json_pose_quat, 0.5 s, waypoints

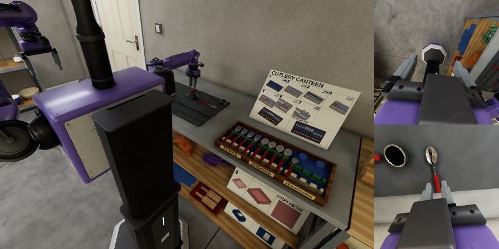R 318 -740 920, 0 0 -100, 99 12 0, 25. L 523 39 1182, 0 0 -100, 0 -100 0, 94. Base. Camera -465 210 1486, 52 -60 -60, -74 -67 3
{"right": {"position": [0.318, -0.740, 0.920], "rotation": [0.002, -0.665, -0.747, 0.001], "gripper": 0.025}, "left": {"position": [0.523, 0.039, 1.182], "rotation": [0.000, 1.000, 0.000, 0.000], "gripper": 0.094}, "base": [0.000, 0.000, 0.000]}

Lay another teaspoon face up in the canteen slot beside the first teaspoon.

{"right": {"position": [0.318, -0.737, 0.881]}}
